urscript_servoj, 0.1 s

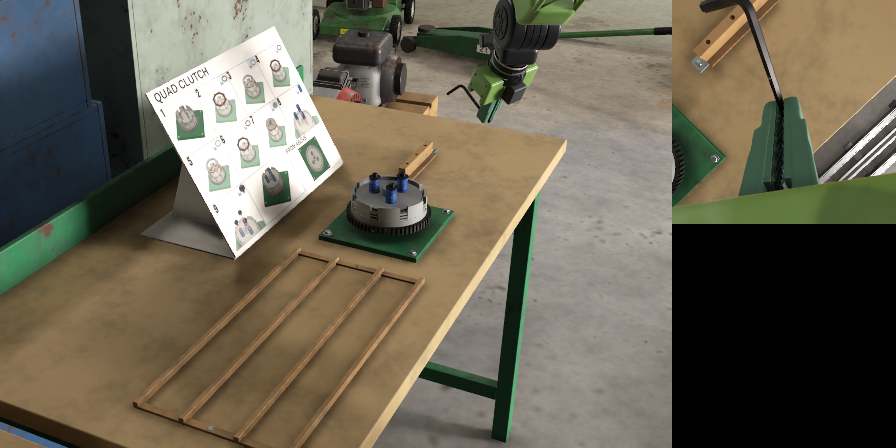R joints 15 39 97 5 16 -24, 969 -235 138, 47 -10 -88, 5 -99 13, 4. Torso joints 578. Base. Camera -248 809 765, 76 -45 -47, -51 -86 1
servoj([0.2597, 0.6767, 1.6889, 0.0923, 0.2800, -0.4206])
rq_move(246)
set_torso([0.578])
set_base([0.000, 0.000, 0.0000])

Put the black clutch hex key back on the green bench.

servoj([0.2786, 0.7132, 1.6263, 0.1664, 0.4047, -0.2929])
rq_move(255)
set_base([0.000, 0.000, 0.0001])
